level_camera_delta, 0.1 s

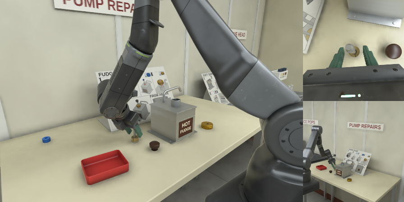R -76 330 682, 29 85 44, 83 0 -56, 46. Base. Camera 373, 0 28 96, 100 1 0

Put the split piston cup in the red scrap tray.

R500502499 B500500500
